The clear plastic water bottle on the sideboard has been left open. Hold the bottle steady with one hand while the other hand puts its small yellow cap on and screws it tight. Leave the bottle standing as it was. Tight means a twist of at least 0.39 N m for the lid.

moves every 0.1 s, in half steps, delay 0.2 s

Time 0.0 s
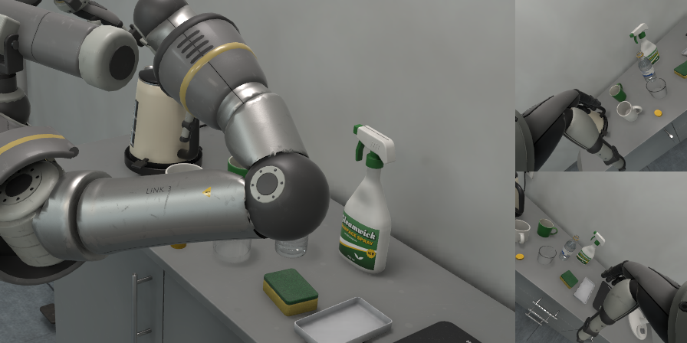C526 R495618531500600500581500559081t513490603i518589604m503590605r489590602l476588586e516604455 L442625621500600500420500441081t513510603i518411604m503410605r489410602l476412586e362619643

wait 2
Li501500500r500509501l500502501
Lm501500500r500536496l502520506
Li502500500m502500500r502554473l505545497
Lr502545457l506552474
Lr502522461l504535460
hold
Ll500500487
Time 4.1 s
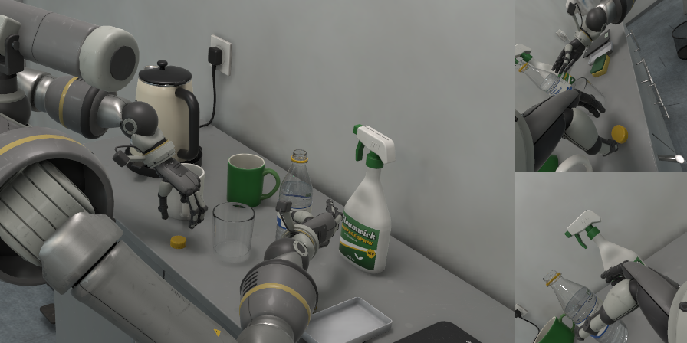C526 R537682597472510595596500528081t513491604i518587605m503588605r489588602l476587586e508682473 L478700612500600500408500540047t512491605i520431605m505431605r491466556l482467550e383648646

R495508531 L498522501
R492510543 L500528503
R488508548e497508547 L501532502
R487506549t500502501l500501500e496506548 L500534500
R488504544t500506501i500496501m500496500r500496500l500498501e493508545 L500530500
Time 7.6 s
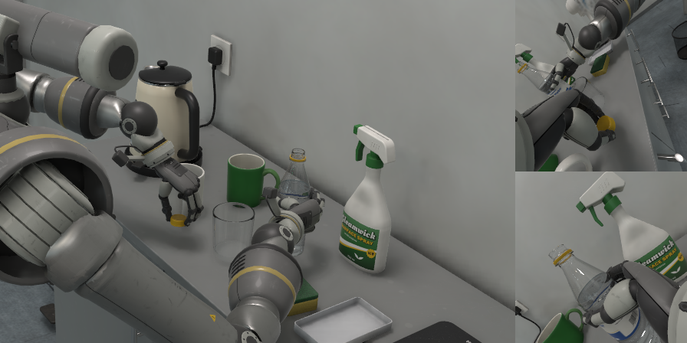C526 R532686615472510595596499528051t514507606i518570606m504571605r490572602l478573592e504687491 L478700612500600500408500540023t510479604i515443605m506444605r492464547l481465543e383649645

L506446501500488500500t516460482i501517493
L510432500500472500500t523464486i500512495
L517432500498456501500t526473492i498509497m497517492
Rt498538492i499481497 L524440499498444501500t528480496i499506498m498514493
L530446500500436500500t527481497i498506498m499513494
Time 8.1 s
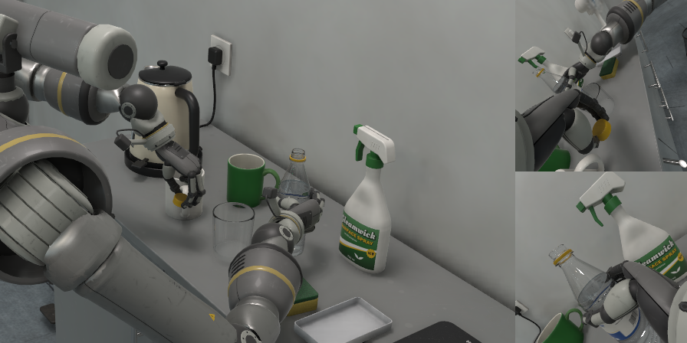C526 R532686615472510595596499528051t514507606i518570606m504571605r490572602l478573592e504687491 L479687612500600500403500526014t491474599i519450604m507444605r492464547l481465543e385643646

L534450500500434500500t520480495m500511495e557482500
L539454499500434500500t508475492i497514495
L543456501500434500500t501466486i498520493m499513494
L544458502500434500500t498466486
L546460501500434500500t498468487i498519493m499512495
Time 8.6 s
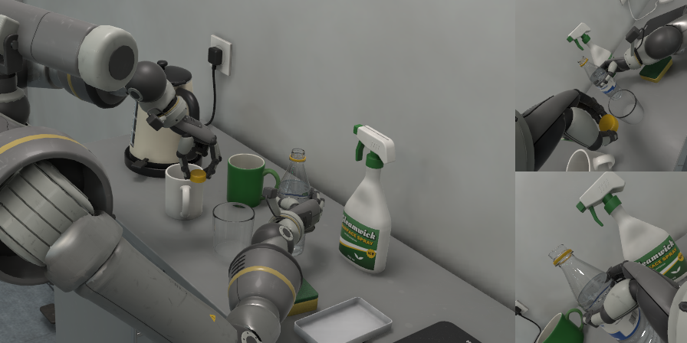C526 R532686615472510595596499528051t514507606i518569606m504571605r490572602l478573592e505687491 L488672612500600500406500466023t518480605i519442605m506446604r492464547l481465543e401639646

L544460500500434500500t500465485i497520492m499513494e590472471
L544460500501436502500t503462482i497522491m499516492e588468465
L547462500501436502500t503470488i498518493m500512494e584456458
L549466499500434500500t504466485i498520493m500514493e577434453
L550468500500434500500t504468487i497519494m500513494e572422447
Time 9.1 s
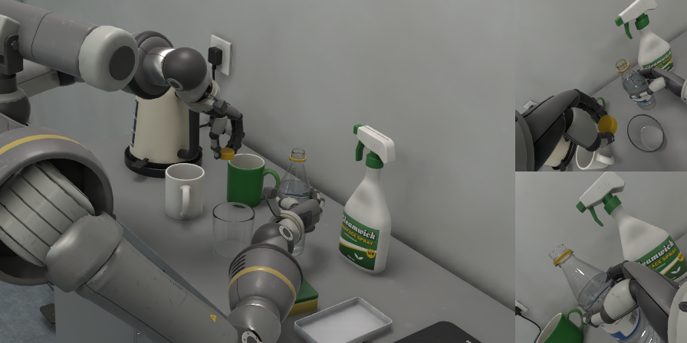C526 R532686615472510595596499528051t514507606i518569606m504571605r490572602l478573592e504687491 L501661612500600500444500417023t512479604i520443605m505445605r492464547l481465543e426631637

Rt497537492m500491499 L553472501500436500500e569426439
L556478501500436500500t506464484i497521492m499516493e569434429
L558484502500434500500t506461480i498523490m499517491e570448416
L558490502500438500500t507459479i498524490m499518491e569478412
L551496502500446500500
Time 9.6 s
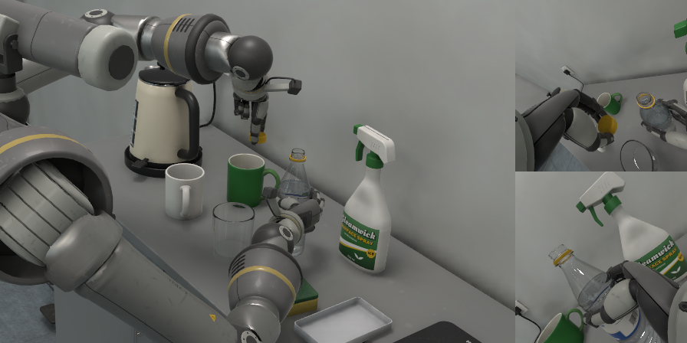C526 R532686615472510595596499528051t514507606i518569606m504571605r490572602l478573592e504687491 L515653613500600500504500400023t512479604i519443606m506445605r492464547l481465543e446612619

L547504503500452500500
L544508502502464499500
L541512502502476499500t509462481i496522491m497518491
L532516503500486500500t509463482i496521491m497517491
L521520502t510464483m496517492
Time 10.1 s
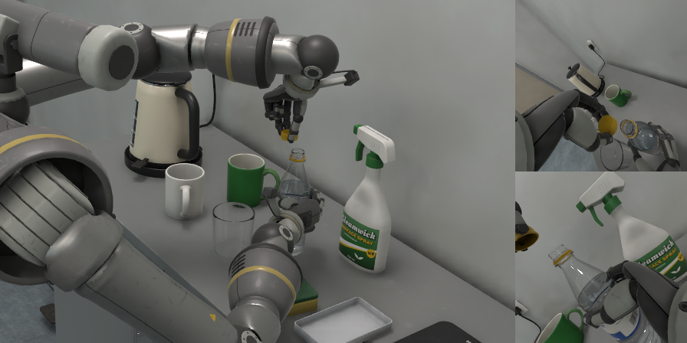C526 R532686615472510595596500528051t513507606i518569605m504570605r490572602l478573592e504687491 L527653613500600500545500411022t510479604i521444605m508445605r492464547l481465543e459615599

L512518503t510468487i493518493m496515493
L505512504502500499500t510475492i494515495m497511495
hold
Lt506474491i495517494
Lt503472490m500508497
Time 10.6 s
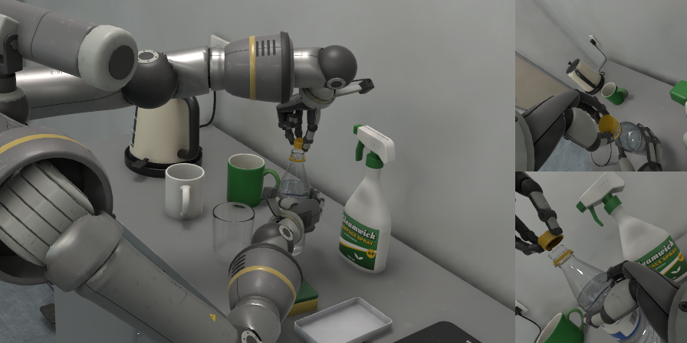C526 R532686615472510595596500528051t513507606i518569605m504570605r490572602l478573592e504687491 L533657613500600500551500414022t513479605i522443605m505446604r492464547l481465543e466620584

Lt502470488i496518493m500508496
Lt501469488i497519493m500509496
Rr501492499l499499500
hold
L501502502
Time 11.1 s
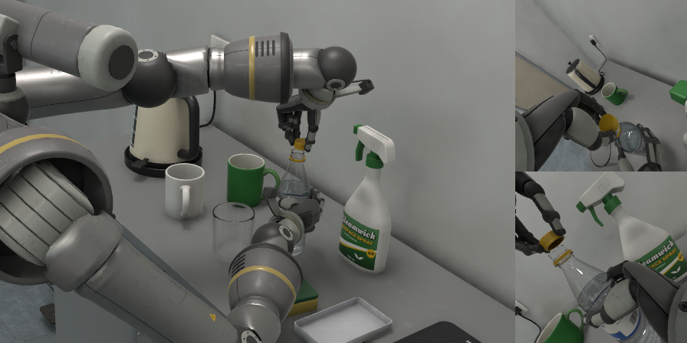C526 R532686615472510595596500528051t513507606i518569605m504570605r490572602l478573592e504687491 L533657613500600500551500414022t517479605i519442605m504447604r492464547l481465543e466620584

Lt500470488
hold
Lt499470488
hold
hold
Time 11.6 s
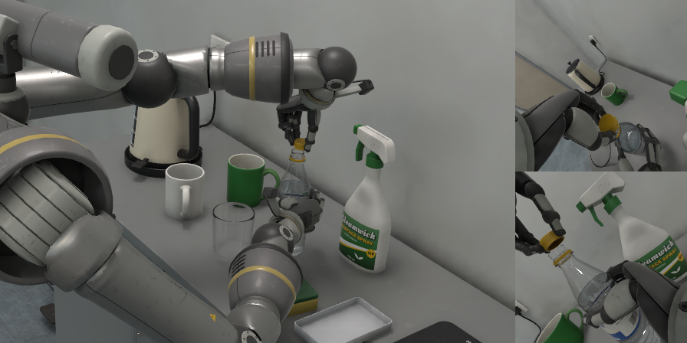C526 R532686615472510595596499528051t513507606i518569605m504570605r490572602l477573592e504687491 L533657613500600500551500414022t516479605i519442605m504447604r492464547l481465543e466620584

L494502499
L489502498
L490502500
L499504498
L502508499t501470488
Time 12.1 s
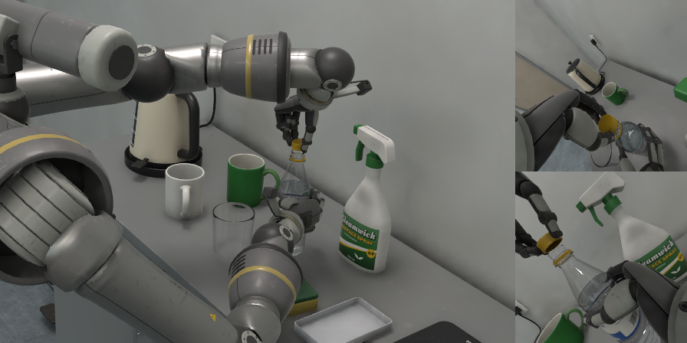C526 R532686615472510595596499528051t513507606i518569605m504570605r490572602l477573592e505687491 L531657613500600500551500414022t513479604i519442605m504446604r492464547l481465543e464619589

L500510500
L501512502
L501512502
L500512500
L500514500t505467486i498521492m500514494
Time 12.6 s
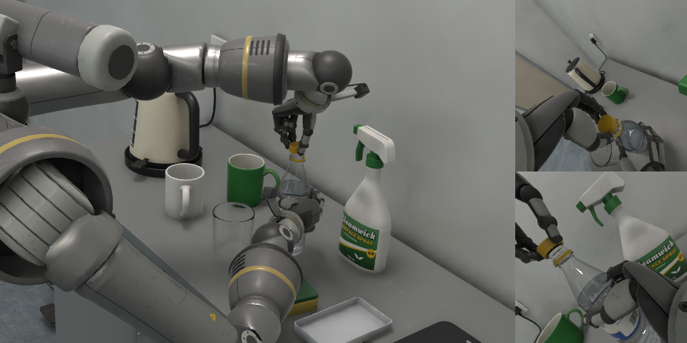C526 R532686615472510595596499528051t513507606i518569605m504570605r490572602l477573592e505687491 L531659613500600500551500414022t510479604i519442605m504445604r492464547l481465543e463620591

L503514500t506464483i498523491m500516493
L503510500498504501500t507460480i498525490m500518491
Rt499538492m499492498r500492500 L501506502498522501500
L500506503500544500500m500516492e471482569
L501506504500564500500t507460479m501515492
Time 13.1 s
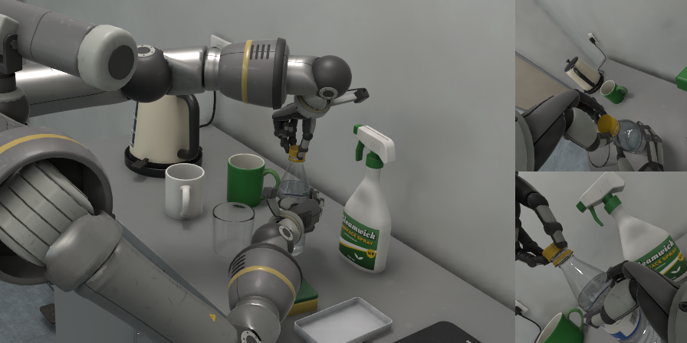C526 R532686615472510595596500528050t513507606i518569605m504570605r490572602l477574592e504687491 L531661613500600500548500412021t510478604i519443605m504447604r492464547l481465543e462620595

L501506502498576501500
L501506504498580501500e450482577
L501504504500580500500
L502504503500582500500
L505504504498582501500
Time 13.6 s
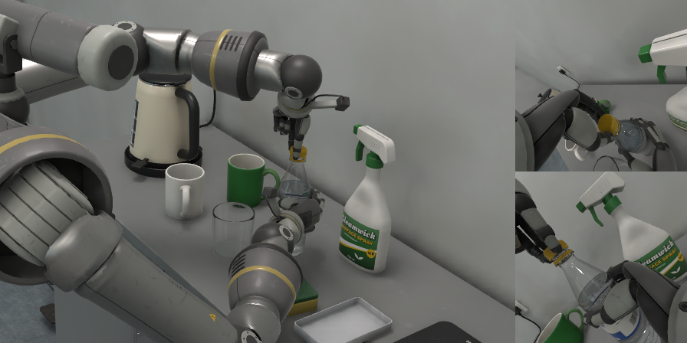C526 R532686615472510595596500528050t513507606i518569605m503570605r490572602l477574592e505687491 L531661613500600500485500401021t512479604i518443605m505447604r492464547l481465543e450615615

L504504502498582501500e451502551
L504504502499582498500
Ri500481497l501500500 L502504503499582498500
L502504503500580500500t504461480m499515493e464518532
L504504502500580500500
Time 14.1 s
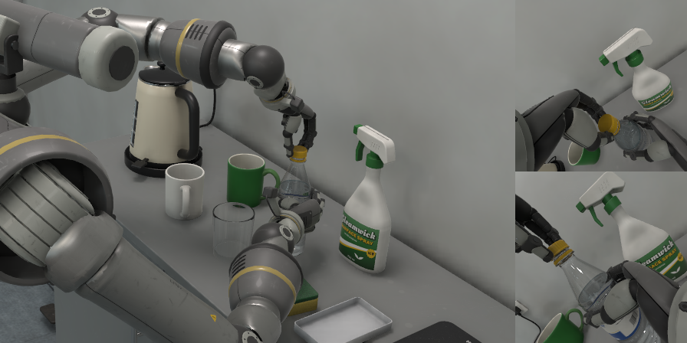C526 R532686615472510595596500528050t513507606i518569605m503570605r490572602l477574592e505687491 L532661614500600500420500440021t512479604i518442605m506447604r492464547l481465543e437617629

L504504499500580500500
L504504502500580500500
L506504501500582500500
L504504499500580500500
L503504500500580500500
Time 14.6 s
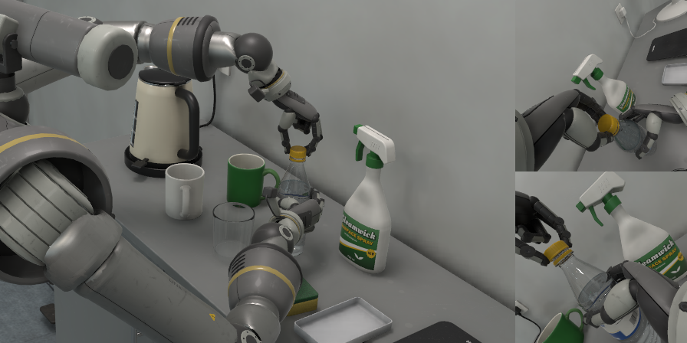C526 R532686615472510595596500528050t513507606i518569605m503571605r490572602l478574592e504687491 L532661614500600500401500512021t512478604i518442605m505447605r492464547l481465543e433625632

L503504500500582500500e544516465
L504504499500578500500t504462481i499525490
Rm500491499r500492499l499499500 L503504498500562500500
L502504499500544500500
L500504500500522500500
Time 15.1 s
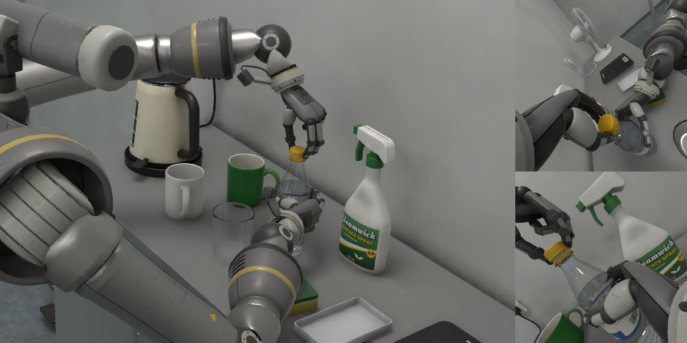C526 R532686615472510595596500528050t513507606i518569605m503571605r490572602l478574592e505687491 L533661614500600500430500572021t512478604i518442605m505447605r492464547l481465543e443629625

hold
hold
hold
L501502502503496500500t503472489i499517494m500510495
L501502502503494500500t501491498i500505499m500503499
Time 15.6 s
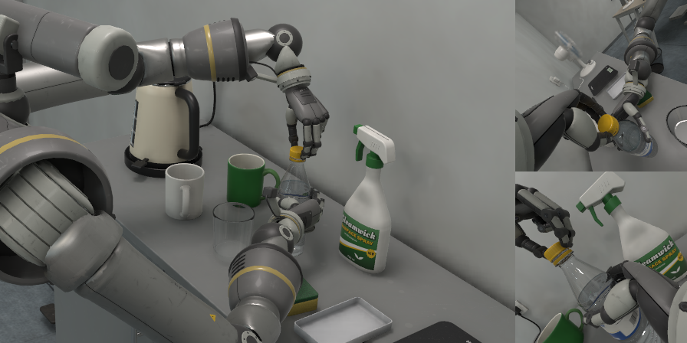C526 R532686615472510595596500528050t513507606i518569605m503570605r490572602l478574592e505687491 L533661613501600499446501584021t511478604i518442605m505447605r492464547l481465543e448629619

Lt500501500i500499500m500499500
hold
L501502502500498500500i499499500
Lt500500499i499499500m500499500
Lt500502500i499497500m500497500
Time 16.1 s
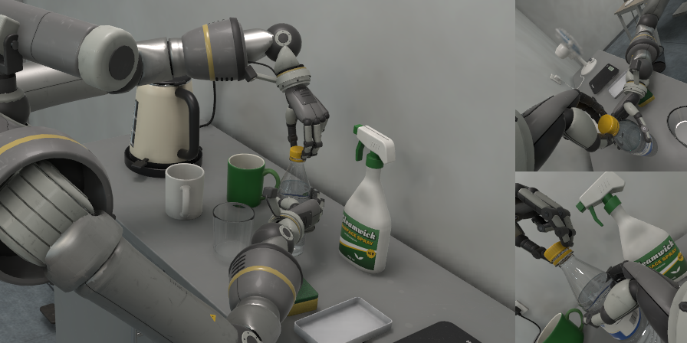C526 R532686615472510595596500528050t513507606i518569605m503570605r490572602l478574592e505687491 L533661614500600500444500583025t511481605i519441605m505445605r492464547l481465543e447629620

Rt500537493 L502502499501496502500t500507500i500493500m500491500r500501501l500500501
L500502500501478502500t501509500i501490500m501487500r500502505l501502504
L500500503500456500500t501507500i502493500m501490500r500501504l500501503e459500542
L498502504500432500500t501503500m500496500r500502504l501502505
L497502500500418500500t501500500i501501500r500501505
